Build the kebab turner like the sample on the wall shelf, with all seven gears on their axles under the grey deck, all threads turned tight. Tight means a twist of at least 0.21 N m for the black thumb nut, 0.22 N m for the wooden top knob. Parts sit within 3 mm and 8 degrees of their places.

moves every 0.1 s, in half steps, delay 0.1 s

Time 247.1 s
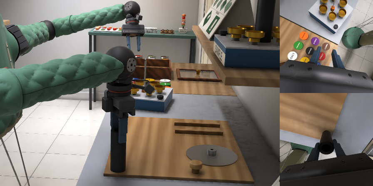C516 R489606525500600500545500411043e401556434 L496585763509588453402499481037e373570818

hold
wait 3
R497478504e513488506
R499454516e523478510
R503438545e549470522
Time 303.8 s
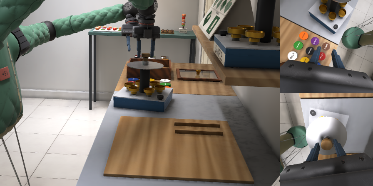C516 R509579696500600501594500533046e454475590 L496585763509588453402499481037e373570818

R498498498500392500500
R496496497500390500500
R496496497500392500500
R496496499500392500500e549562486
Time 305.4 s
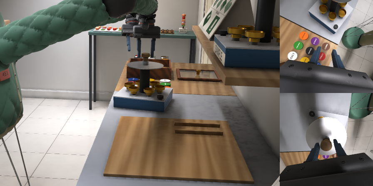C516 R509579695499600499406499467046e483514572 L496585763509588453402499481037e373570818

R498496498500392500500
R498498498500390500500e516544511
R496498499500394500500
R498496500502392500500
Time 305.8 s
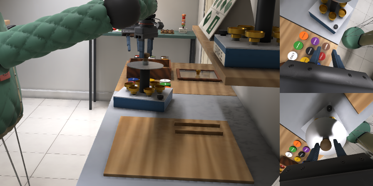C516 R509580695500600499456499410046e486521571 L496585763509588453402499481037e373570818

R498498498502390500500
R498498498500392500500e510536512
R496498497500394500500
R496494499500394500500
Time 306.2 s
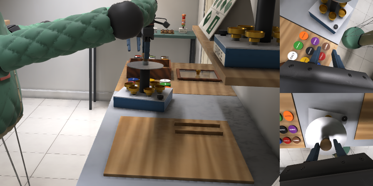C516 R509580695500600500533500405046e488528570 L496585763509588453402499481037e373570818

R498496498500400500500
R498498498500438498500
R498498498500476500500
hold
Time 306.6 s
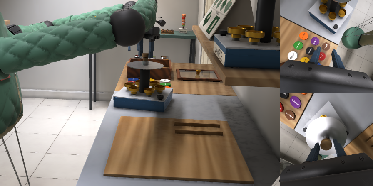C516 R509580695501600500578500438046e489532570 L496585763509588453402499481037e373570818

hold
R496496497500502498477
hold
R498496498500500500500
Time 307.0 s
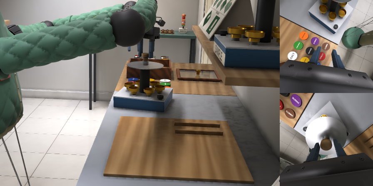C516 R509579695501600500578499438035e489532570 L496585763509588453402499481037e373570818

hold
R498498498500510500500
R498498498502548500500e496490512
R498498498500586500500
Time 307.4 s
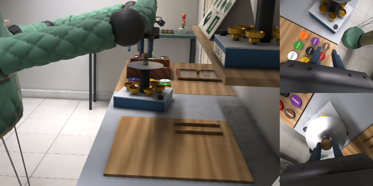C516 R509579695501600500574500433034e489531570 L496585763509588453402499481037e373570818

R498498498500606500500
R498498498500608500500
R499498496500608500500
R499498496500610500500
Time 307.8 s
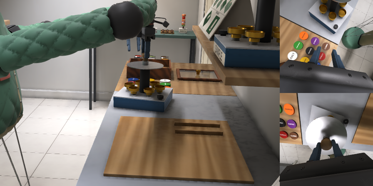C516 R509579696500600500510500400034e487525570 L496585763509588453402499481037e373570818

R499498496500610500500e489472516
R499498494498608500500
R499498494498610500500
R499498494498610500500
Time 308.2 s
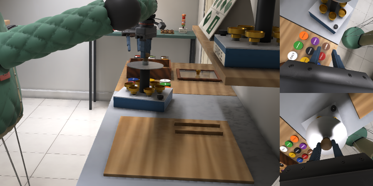C516 R509580696500600500437500423034e484518571 L496585763509588453402499480037e373570818

R497498493498612500500e484466522
R497498491498610500500
R497498491496610499500
R495498491496608501500
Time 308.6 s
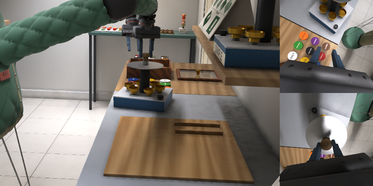C516 R509580696500600501400500491034e481510572 L496585763509588453402499481037e373570818

R495498491498608502500e481466529
R495498493498608502500e479462531
R493498493498608502500
R493498493498608502500
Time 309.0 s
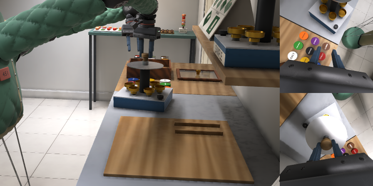C516 R509580696500600501424499565034e476500574 L496585763509588453402499481037e373570818

R493498493497608504500
R493498493497610504500e471464540
R493498495498608502500e467462543
R493498495498608502500e466462545
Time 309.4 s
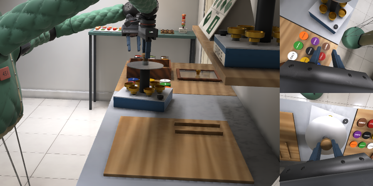C516 R510580696499600501491498600034e469490578 L496585763509588453402499481037e373570818

R493498495498610502500
R492498497498610502500
R492498497498608502500
R494498497498610502500
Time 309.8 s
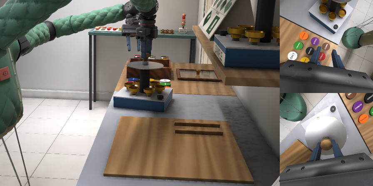C516 R509580696500600502564499576034e460480585 L496585763509588453402499481037e373570818

R494498497498608502500
R494498497498598502500
R494498497498560502500
hold
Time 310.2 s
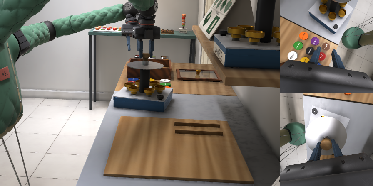C516 R509580695501600502599499515034e451473592 L496585763509588453402499481037e373570818

hold
hold
R496498499500500502512
hold
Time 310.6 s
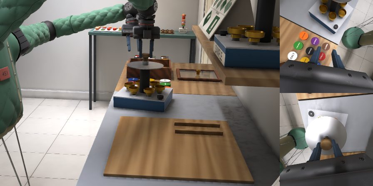C516 R509580695501600501599499510034e451472593 L496585763509588453402499481037e373570818

hold
hold
R498496498500488502500
R499496496500450500500
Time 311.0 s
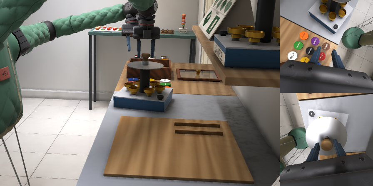C516 R509580696500600501599500513046e451473593 L496585763509588453402499480037e373570818

R499496496500412500500e548546479
R497496495500394500500
R496496499502390500500
R498498500502392500500
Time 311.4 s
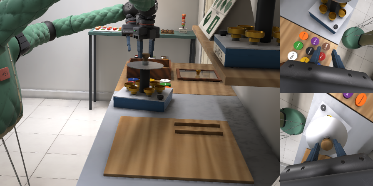C516 R509580695499600501567500574046e461481584 L496585763509588453402499481037e373570818

R498498498500390500500
R496496497500390500500
R496496499500390500500e544560491
R498498498502392500500
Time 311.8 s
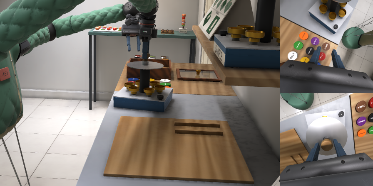C516 R509580696499600500493500600046e470492578 L496585763509588453402499480037e373570818

R498498498502390500500
R496498497500390500500e535560498
R496498497500392500500
R496496497502390500500
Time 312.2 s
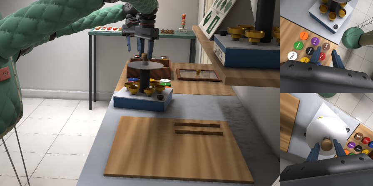C516 R509580695499600499424500565046e477502574 L496585763509588453402499481037e373570818

R498498498502392500500e526554502
R498498498500392500500
R496498499500390500500
R496496499502390500500
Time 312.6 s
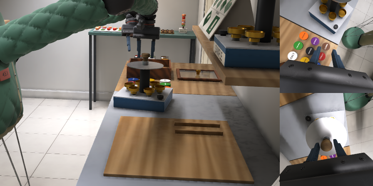C516 R509580695499600499400499491046e481511572 L496585763509588453402499481037e373570818

R498498498502392500500e519546507
R498498498500388500500
R498496498500388498500
R498496498500392500500
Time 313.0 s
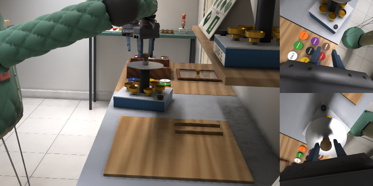C516 R509580695500600499436499423046e485519571 L496585763509588453402499481037e373570818

R498496498500388500500
R496498497500392500500e512538512
R498498498502402500500
R498496498500440500500
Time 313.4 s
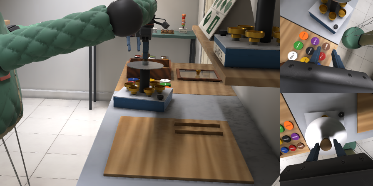C516 R509580695500600500508500400046e487526570 L496585763509588453402499481037e373570818

R498498498500476500500
hold
hold
R496496497500502500477
hold
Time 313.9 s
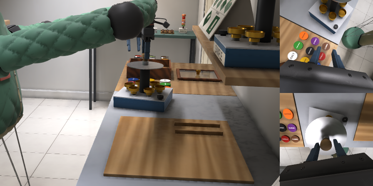C516 R509580695500600500519500402046e488527570 L496585763509588453402499481037e373570818

hold
hold
R499496496500510500500
R499498496500546500500
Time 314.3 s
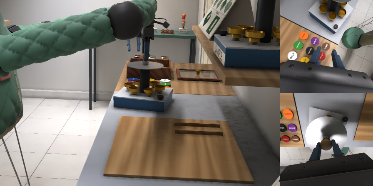C516 R509580696500600500518500402034e488527570 L496585763509588453402499480037e373570818

R499498496500584500500
R499498496500606500500e491474519
R499498496498606500500
R499498494498608500500
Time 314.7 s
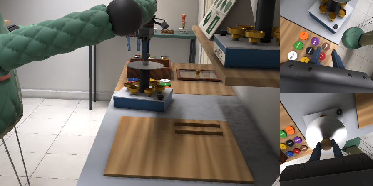C516 R509580696500600500460500409034e486521571 L496585763509588453402499481037e373570818

R499498494498606500500
R497498493498608500500e486470522
R497498493498610500500
R497498493496610499500
